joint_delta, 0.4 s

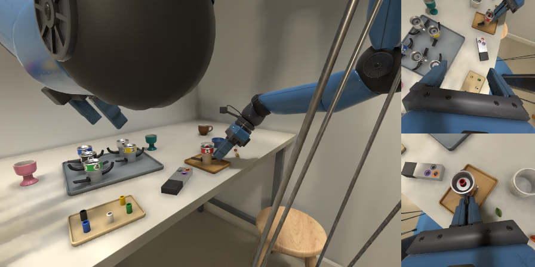R joints 12 -9 88 39 -66 103, 442 -163 35, 38 51 -77, 80 -61 -1, 10. L joints 14 1 109 37 -106 104, 457 179 200, 15 -56 -81, -96 -28 2, 94. Torso joints 805. Camera -7 281 275, 75 -61 -25, -63 -78 0

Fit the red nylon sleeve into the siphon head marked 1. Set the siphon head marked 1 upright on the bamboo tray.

R499501497499501499518 L500500500500500500499
